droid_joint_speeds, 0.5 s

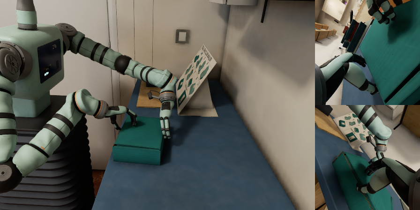R joints 17 41 -34 140 33 -80 60, 398 -111 932, 34 16 -93, 83 41 37, 40, tips 14 12 105, 18 64 105, 4 64 106. L joints 70 13 -52 58 101 -66 -39, 553 -99 907, 20 -11 -97, 10 99 -9, 70, tips 13 2 104, 17 -81 105, 3 -81 105. Torso joints 268. Base. Camera 533 -883 1382, -2 91 -42, 100 4 2

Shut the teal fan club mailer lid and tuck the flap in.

[0.15, -0.02, 0.05, 0.01, 0.30, -0.28, 0.09, 0.67, -0.003, 0.007, -0.001, 0.000, 0.000, 0.000, 0.000, 0.000, 0.000, 0.00, 0.00, 0.00, 0.01, 0.00, 0.00, 0.00, 0.14, 0.000, 0.000, 0.000, 0.002, 0.002, 0.000, 0.000, 0.000, 0.000, 0.000, 0.000, 0.000, 0.000]
